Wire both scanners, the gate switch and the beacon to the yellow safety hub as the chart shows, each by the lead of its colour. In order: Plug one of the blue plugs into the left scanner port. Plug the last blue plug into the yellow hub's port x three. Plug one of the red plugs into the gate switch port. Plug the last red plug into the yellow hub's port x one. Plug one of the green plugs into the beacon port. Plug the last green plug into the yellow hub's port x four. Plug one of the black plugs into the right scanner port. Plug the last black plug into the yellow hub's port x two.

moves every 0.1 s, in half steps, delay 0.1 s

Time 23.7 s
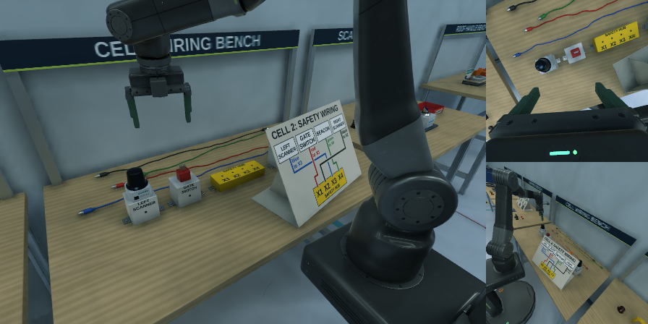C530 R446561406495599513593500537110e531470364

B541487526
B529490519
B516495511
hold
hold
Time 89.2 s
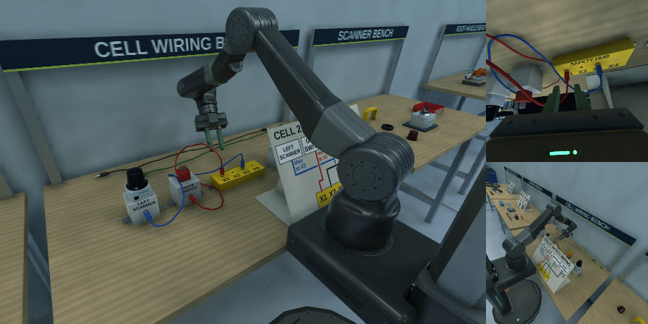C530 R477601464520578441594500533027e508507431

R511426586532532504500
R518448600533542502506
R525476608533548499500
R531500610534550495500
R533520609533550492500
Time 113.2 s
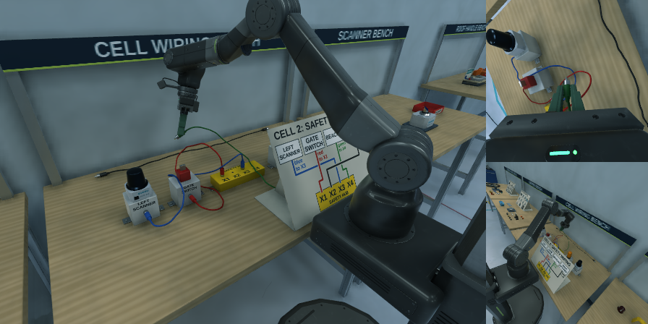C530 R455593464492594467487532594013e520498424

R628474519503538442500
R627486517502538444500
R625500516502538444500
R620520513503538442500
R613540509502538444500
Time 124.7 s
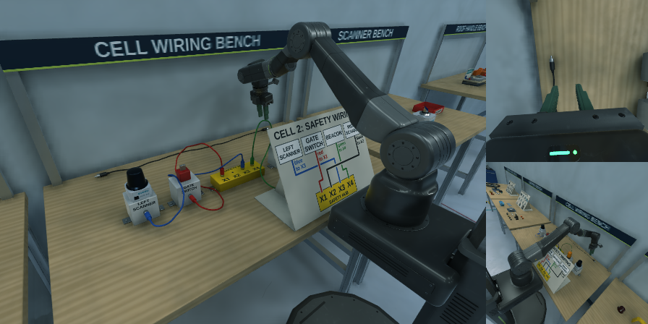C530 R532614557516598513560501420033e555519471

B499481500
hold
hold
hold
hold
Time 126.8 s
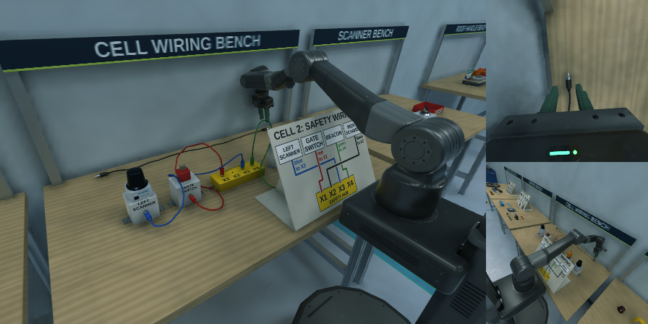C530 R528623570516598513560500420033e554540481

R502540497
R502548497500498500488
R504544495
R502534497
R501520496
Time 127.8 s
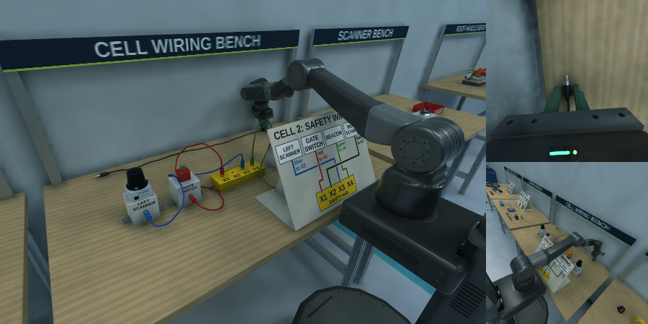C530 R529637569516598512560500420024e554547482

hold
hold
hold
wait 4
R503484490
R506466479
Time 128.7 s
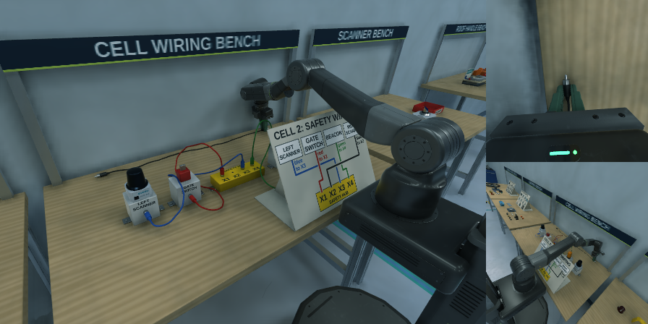C530 R529635568516598512560500420013e554545482

R507444460
R511434438497500500500
R516428412493500502500
R523432395492500504500
R528438386492496504500
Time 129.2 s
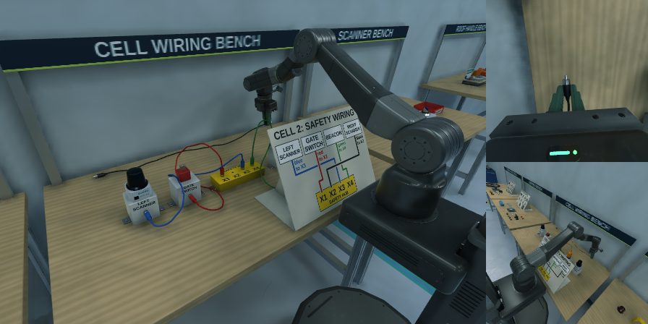C530 R533618547514599509561499421013e557516471

R529446382489494504500
R533454380488494506500
R537460380487492508500
R543462380484488511500
R545466379483484512500
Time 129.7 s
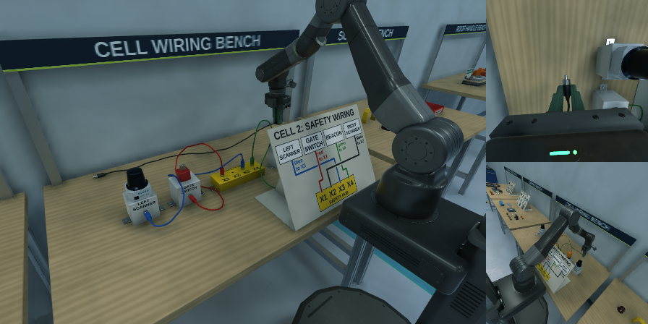C530 R541607518507600501567496426013e567490453

R553470382481482516500
R559472387480478520500
R571478401479474524500
R580484420478470529500
R581494448480468533500
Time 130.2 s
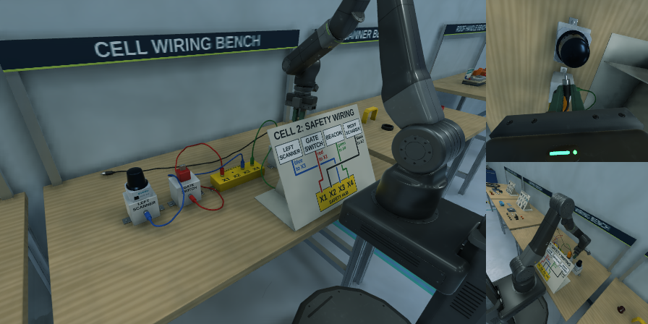C530 R558601490489598484582500443013e584475440

R578502473481470536500
R574508498484472538500
R570514513486472542500
R566522525491472546500
R562528527496472549500
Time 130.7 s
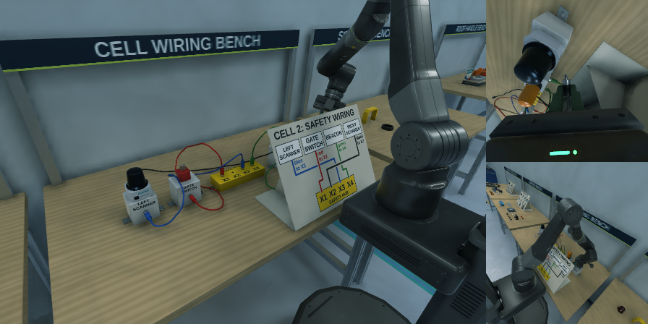C530 R579605490458583464589531467013e599480453

R550530520504474551500
R537532510513476550500
R522536497522478547500
R510542487531478546500
R492546484538478543500
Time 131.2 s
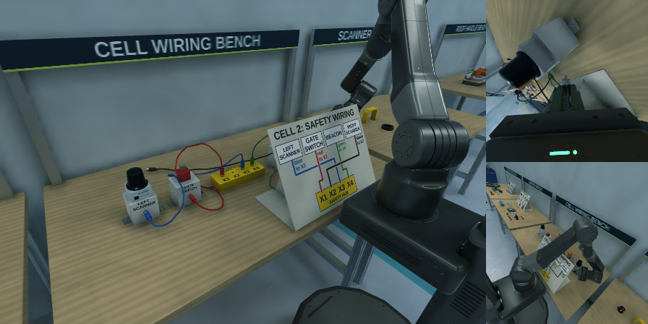C530 R586614492434566464573568492013e613492470

R479548484540476540500
R470550490539478534500
R466550495535480526500
R470540497527484518500
R478528499517490510500
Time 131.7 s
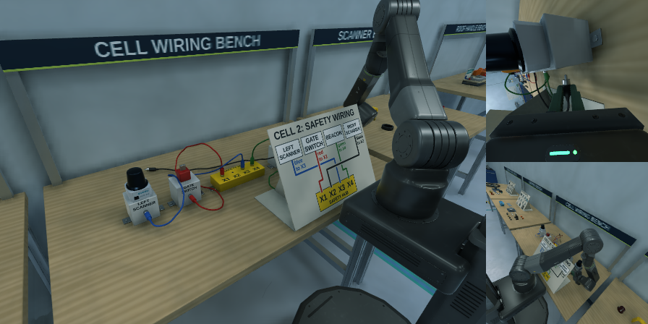C530 R579627490423557470549582529013e614504480

R490514500509496504500
hold
R500498497
hold
hold
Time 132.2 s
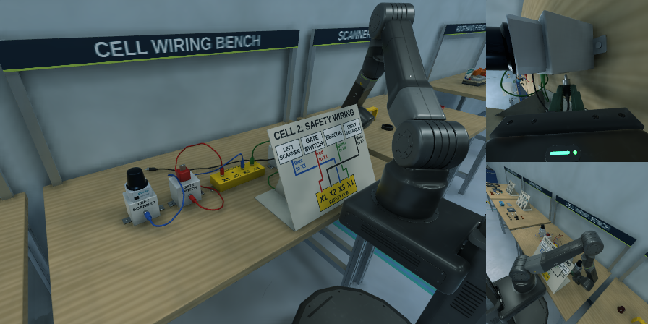C530 R578629490423556471547582533013e613506482

hold
hold
hold
hold
hold
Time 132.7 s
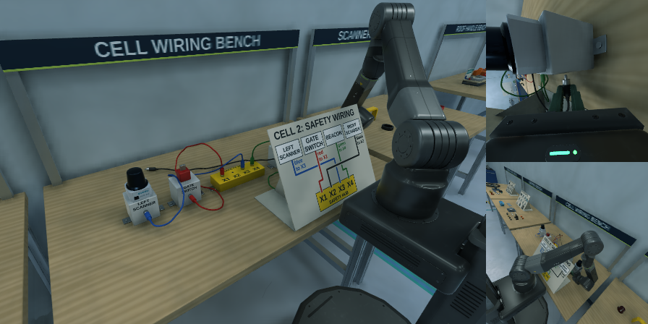C530 R578629490423556471547582533013e613506482

hold
hold
hold
hold
hold
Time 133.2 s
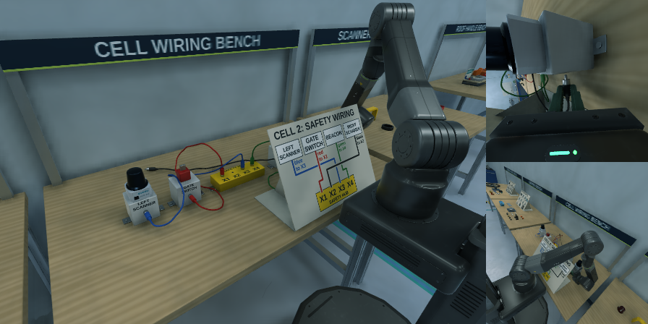C530 R578629490423556471547582533013e613506482

hold
hold
hold
hold
hold
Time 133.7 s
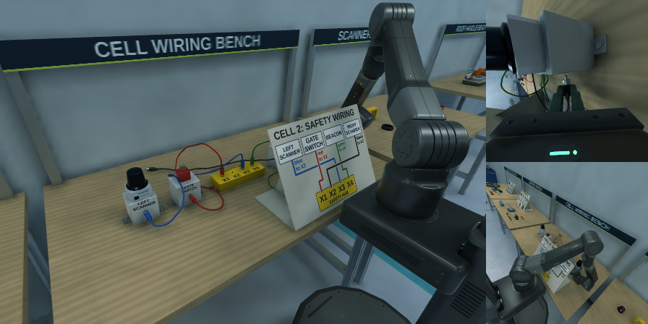C530 R578629490423556471547582533013e613506482

R496498499
R493498502
R494498505
R494498505
R494498505
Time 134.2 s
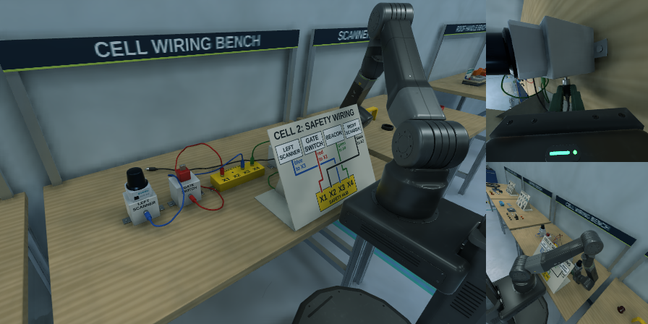C530 R576629491423556471547582533013e612506482

R492498507502500501500
R491498508
R491498508
R490498510
R488498513
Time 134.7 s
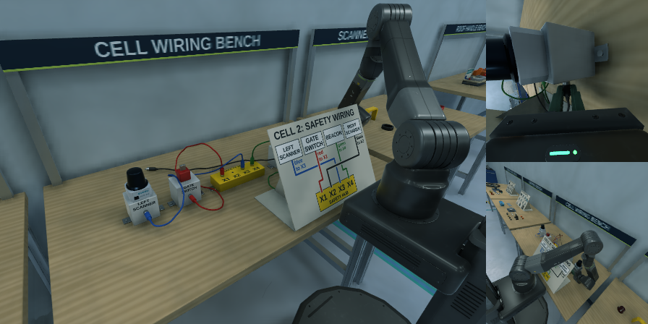C530 R575629493423556470547582533013e611507482

R490498513
R489498512
R498500499500500500500
hold
hold
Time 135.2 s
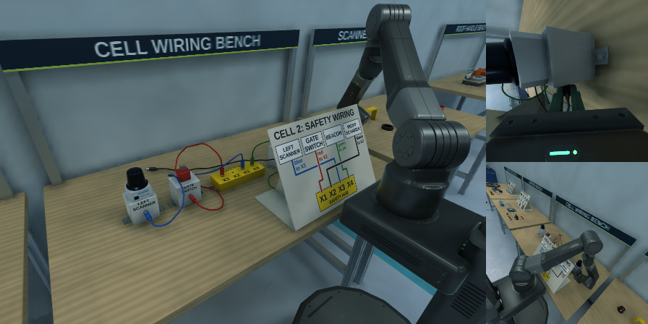C530 R575629493423556469547582533013e611507482

hold
hold
hold
hold
hold
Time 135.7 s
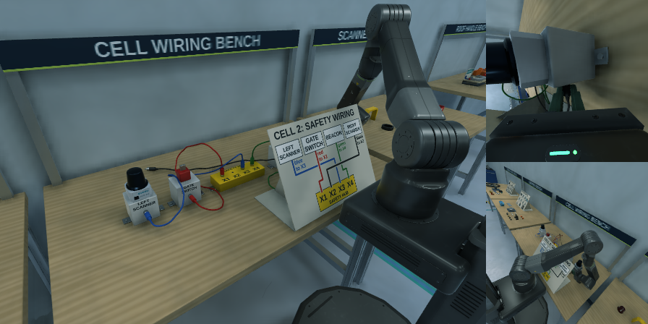C530 R575629493423556469547582533013e611507482

R500500497
R501500496
hold
hold
hold
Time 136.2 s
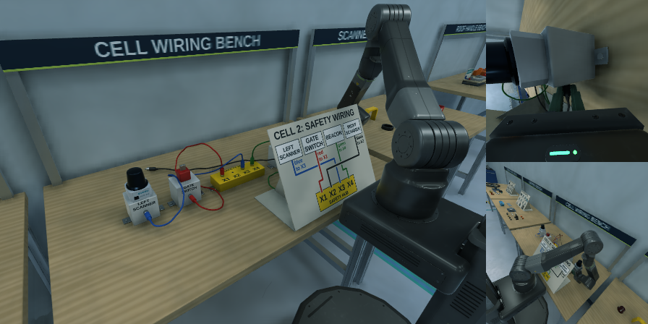C530 R575629493423556470547582533013e611507482

hold
hold
hold
R500500497500500500514
R498500499
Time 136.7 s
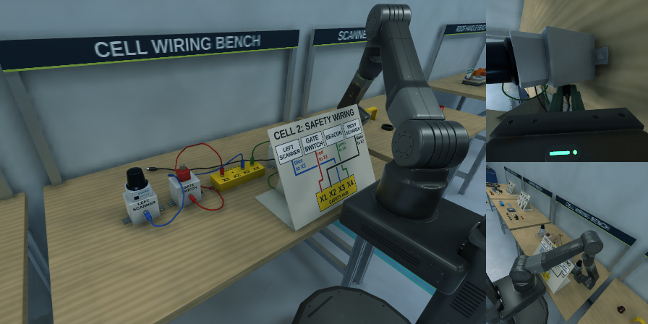C530 R575629493423556470546582533013e612507482

hold
hold
hold
hold
hold
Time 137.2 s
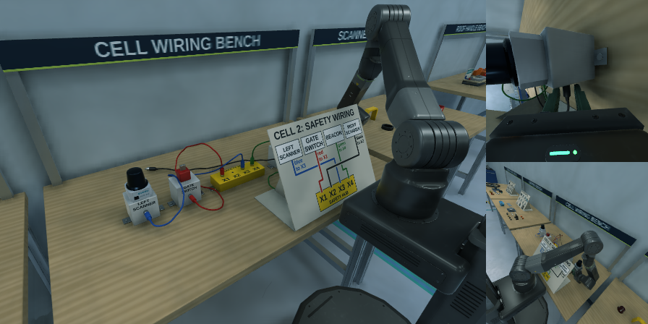C530 R575629493423556470547582533027e611507483

hold
hold
hold
hold
hold
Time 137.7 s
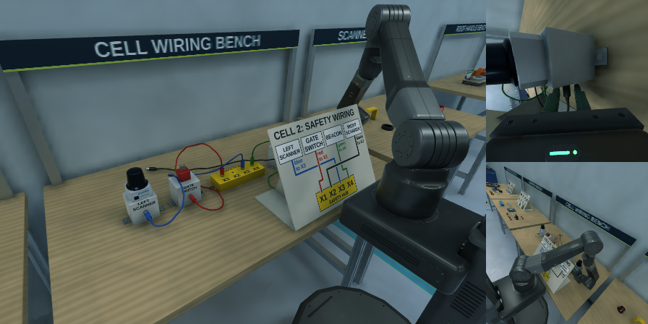C530 R575629493423556470547582533027e611507483

hold
hold
hold
hold
hold
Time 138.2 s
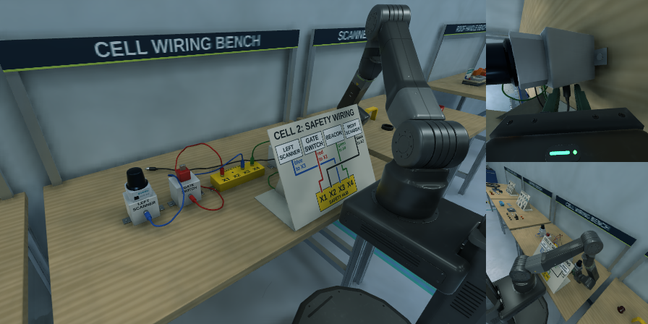C530 R575629493423556470547582533027e611507483

hold
hold
hold
hold
hold
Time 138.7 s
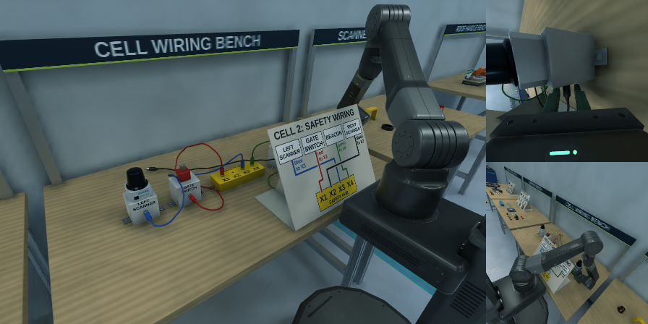C530 R575629493423556470547582533027e611507483

hold
hold
hold
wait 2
R510488500
R522472507
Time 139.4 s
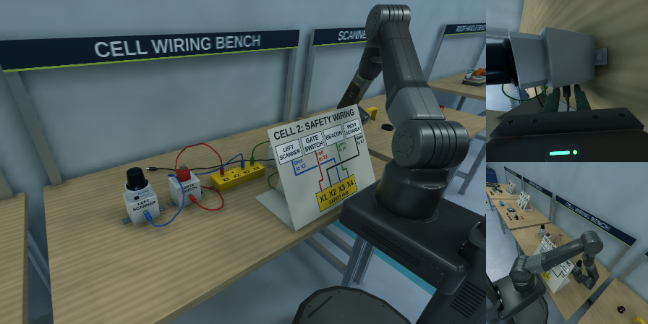C530 R575629493423556470547582533027e612506482

R541450516501500498500
R548428519501498498505
R538402516503498500500
R513384512507496500500
R479380504510492500500
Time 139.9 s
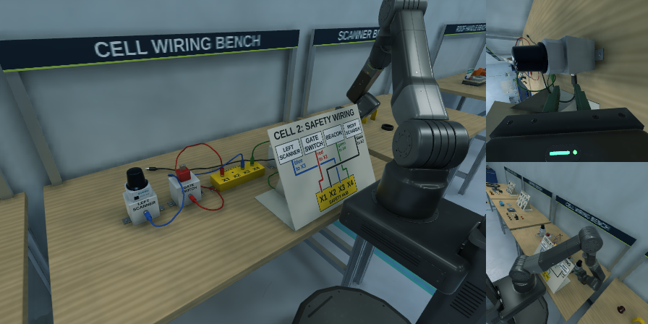C530 R585610498423557470547581535027e617492470

R448388496513490500507
R420406487517490500500
R400424483519490502500
R387444478520488503500
R381460476520488503500
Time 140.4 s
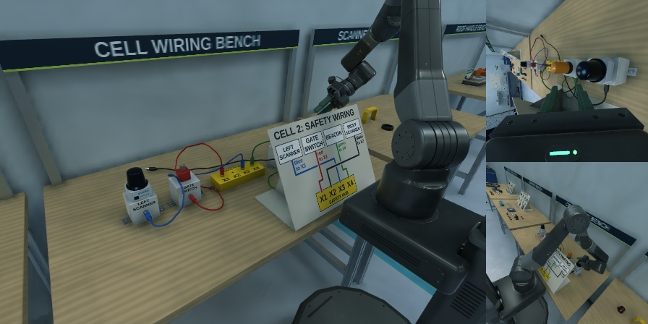C530 R566585496426562472543575550034e605477450

R376474475520488503500
R375484474520490503500
R373492473522490504500
R373496473523490502500
R375500474523490502500
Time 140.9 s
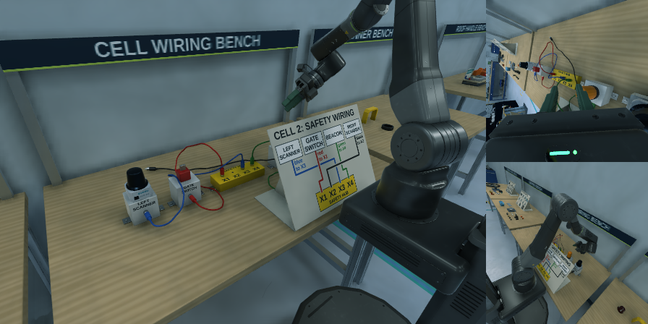C530 R529580489428566477535562570034e591474440

R375504474523490502500
R375510474520490503500
R375514474520490503500
R375516474523490502500
R375518474523488502500
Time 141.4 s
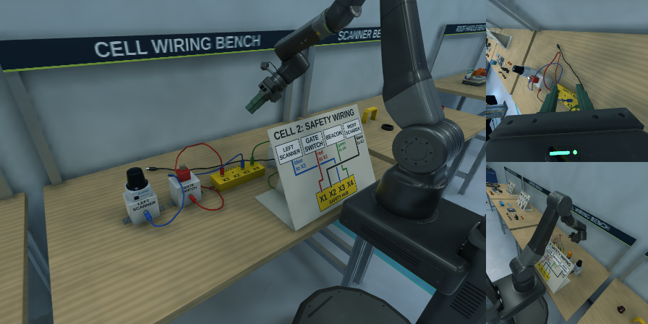C530 R495583483429569484526547584034e574477436

R376522475523488502500
R377530478523490502500
R378534476523490502500
R380538477522490501500
R383544480520490503500
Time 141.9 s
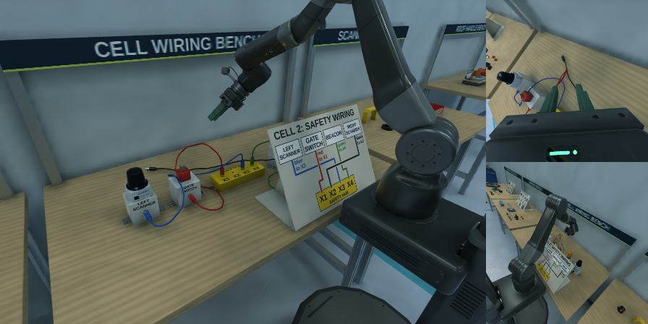C530 R464589477430571490517531594034e554487434

R386552479520490503500
R388560479522490501500
R392566481520492503500
R396570482520492503500
R400574483519492502500
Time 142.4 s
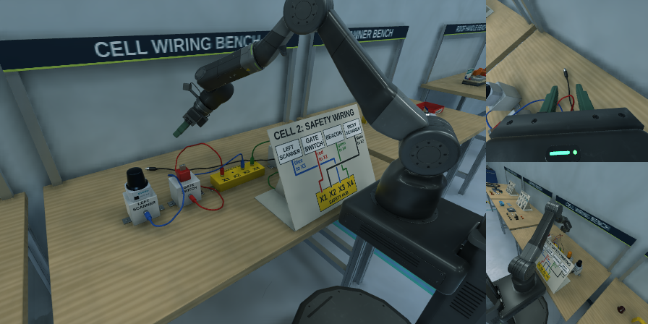C530 R430606472430571497507511599034e532506431

R409572485516492502500
R424566488513494502500
R448548493510496503500
R468532496507498500500
R487516500
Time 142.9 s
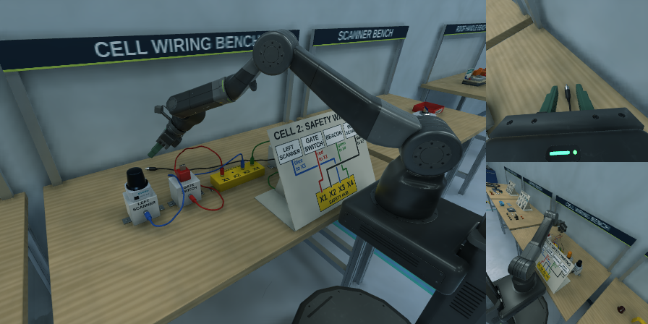C530 R412620468430571500501501600034e519526429

R497506500502500501500
hold
R504498501
hold
R503500500500500500497
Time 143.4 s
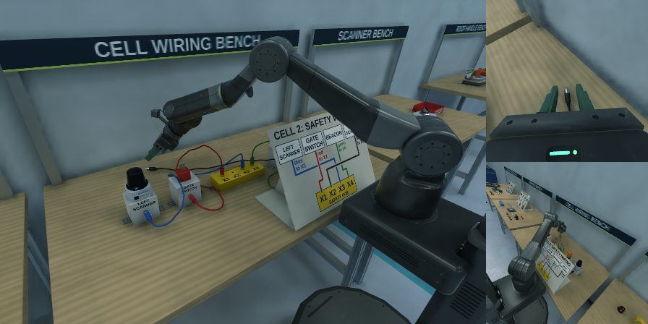C530 R411622468429571501501500600034e519527429

R503512500500498500500
R504526498500496500490
R506538499499496502495
R507546498499494502500
R506542499500494500500
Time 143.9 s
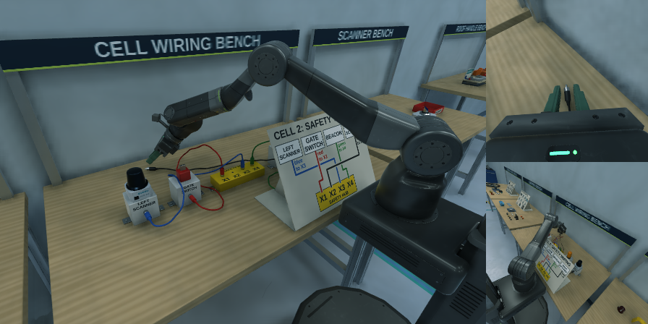C530 R411629468429571499498500600024e517532430

R506532499500496500500
R504518498
R503508500500498500497
hold
hold
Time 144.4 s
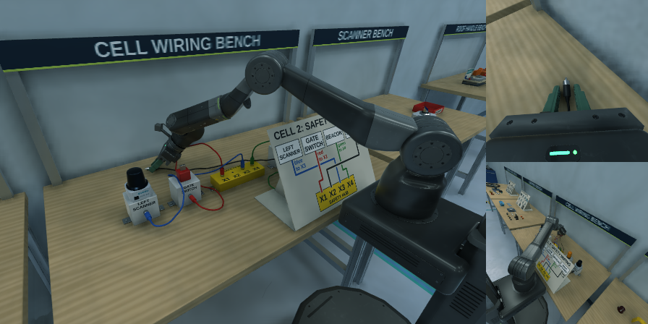C530 R412636468429571497495500600027e516536432

R504498498500500500507
R504498498500500500490
R503496500500500500476
hold
hold
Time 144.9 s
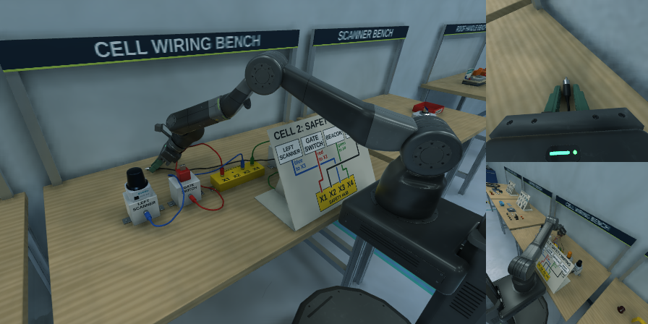C530 R412636468430571497495500600017e517535432

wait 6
R504498501
hold
R504498501
hold
hold
R508482499498502499500
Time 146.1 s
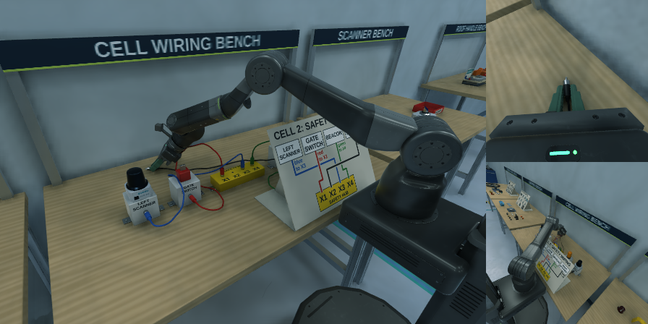C530 R412635468430571497495500600013e517535432

R514462498498504496500
R525434496494508491500
R539414494490512483500
R558400493485516474500
R573396492480520467500
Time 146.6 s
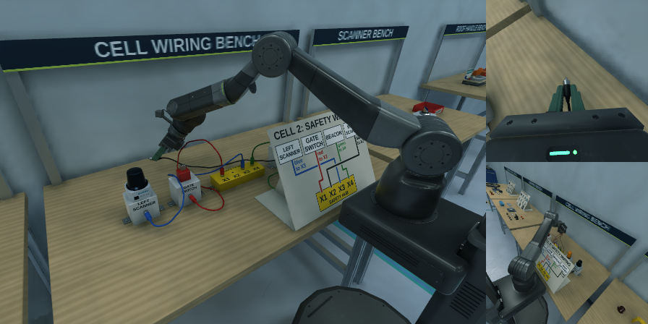C530 R420618467439579497505508600013e523519428

R588398493476526459500
R597406490474530455500
R604418488472532451500
R607430487471532448500
R608446489470532447500
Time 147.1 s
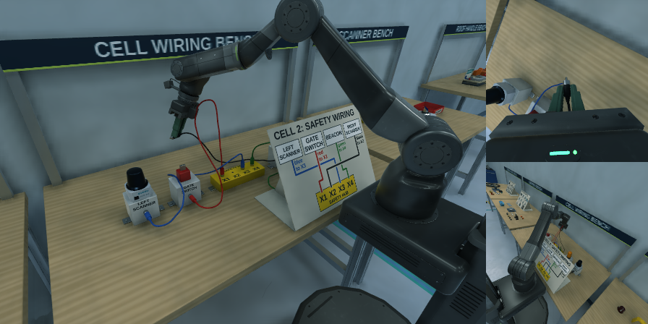C530 R446595464471595487538523590013e534501426

R610460487468532446500
R605478486468532449500
R604494485468532449500
R603514482468532449500
R599536481468532449500
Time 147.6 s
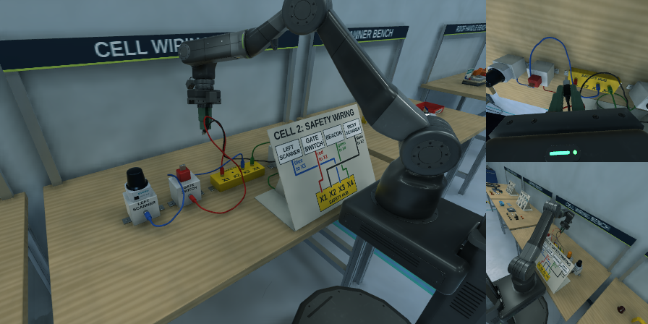C530 R473591460508592462573520566013e537500431

R590562477470532453500
R576582475472530457500
R559586474476524465500
R542578477482518474500
R527560480489512482500
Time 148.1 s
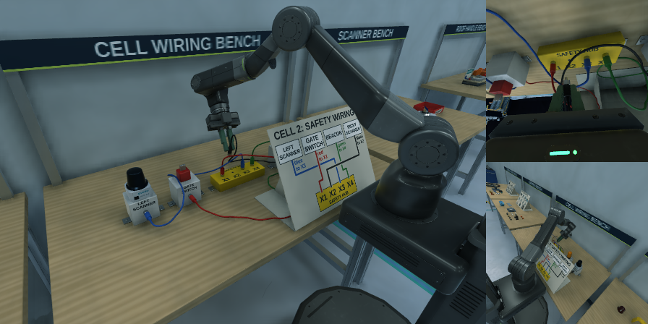C530 R491611453526574438591503542013e532512440

R517540488493508490500
R508520493
hold
hold
hold
R502500501
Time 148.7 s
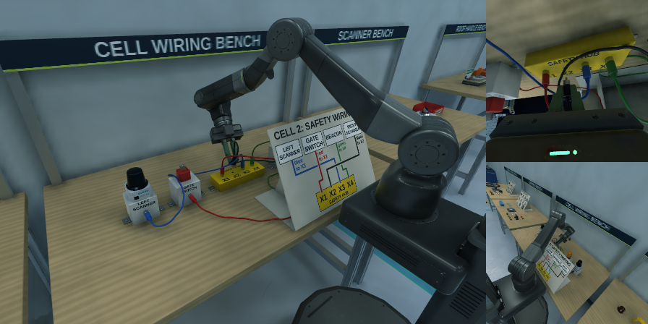C530 R492617451527571435592500539013e531516441

R500504503
R500508503
R499508504
R499508504
R499508504
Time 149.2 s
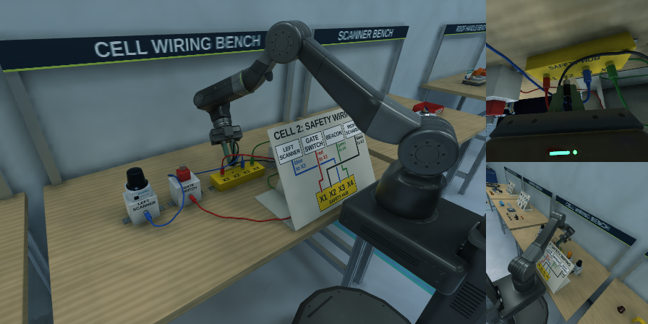C530 R492619452527571435592500539013e530518442

R500508503
R502508501
R501508498
R501508498
R503508500
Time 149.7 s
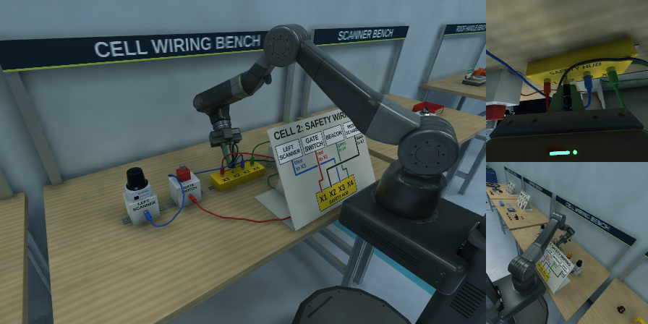C530 R491622453527571435592500539013e529520443

R503510500
R503510500
R503512500
R503514500
R503516500
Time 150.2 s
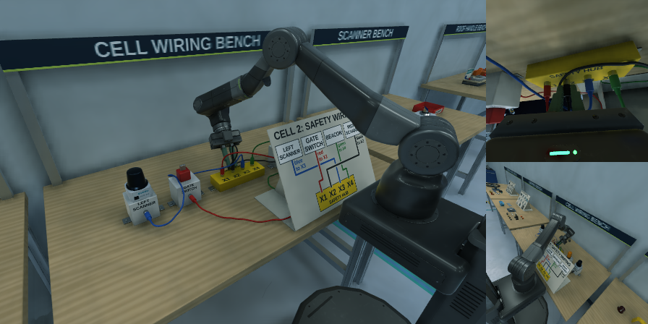C530 R491624453527570434592501539013e528522443

R503516500
R503516500503500500500
R503498500500500500500
hold
hold
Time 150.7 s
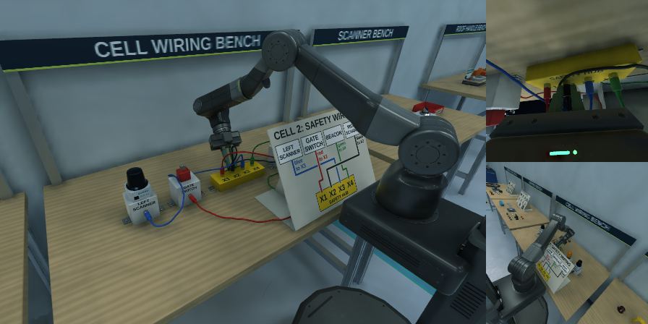C530 R491624453528569434592501539013e528523444

hold
hold
hold
hold
R503496500
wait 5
R503498500500500500514
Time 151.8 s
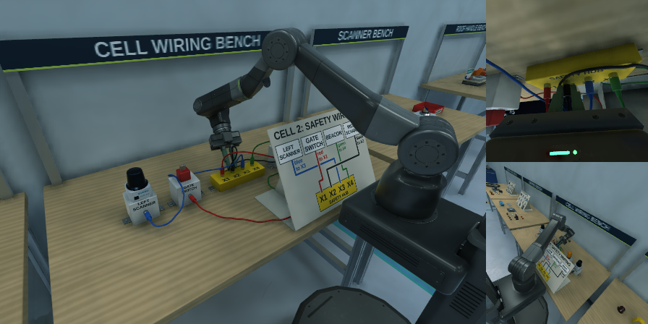C530 R491624453528570434592500539013e528522443

hold
hold
hold
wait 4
R498492506
R494480518
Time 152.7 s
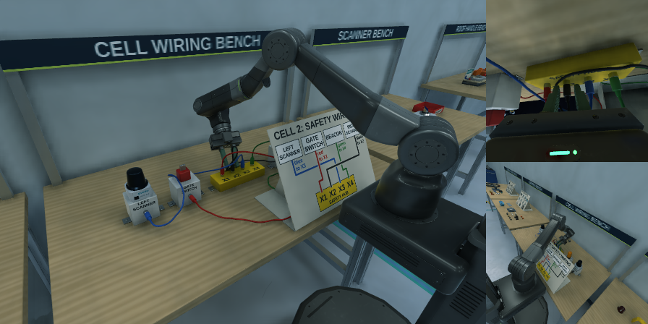C530 R491624453528570434592500539027e528522444

R489464532500500503500
R486450542504502505500
R484430548510502507500
R484414548514502511508
R486402542519500514500
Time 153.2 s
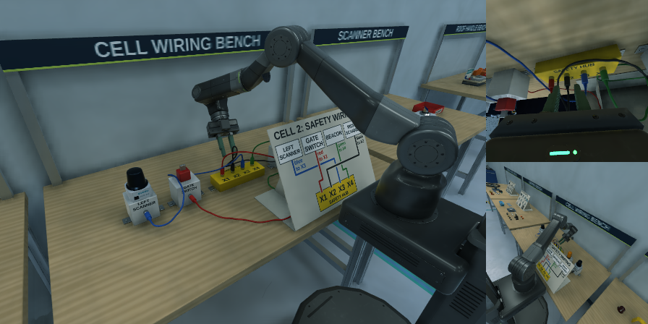C530 R487611463524574437592502538027e532517445

R488402536524496515531
R490412527523492512500
R492428521521490508526
R494450515516490505500
R497466510512492501500
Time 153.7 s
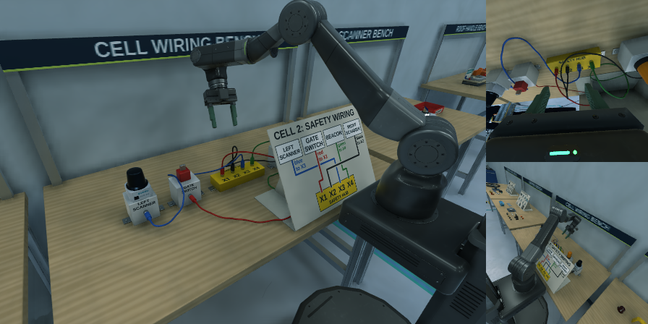C530 R484588471518587455590504544070e538504439

R501484506
R502494501
hold
hold
hold
